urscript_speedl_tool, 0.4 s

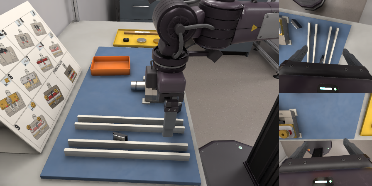R 131 326 823, 0 100 0, -4 0 100, 110. L 62 326 377, 0 100 0, 4 0 -100, 110. Base. Camera 450, 1 59 81, 100 -2 0

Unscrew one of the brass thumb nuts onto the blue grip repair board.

speedl(in_tool([0.000, 0.000, 0.000, 0.00, 0.00, 0.00]), a=5) # right
rq_move(0) # right
speedl(in_tool([-0.001, 0.000, 0.000, 0.00, 0.00, 0.00]), a=5) # left
rq_move(0) # left
set_base([0.056, 0.115, -0.209])
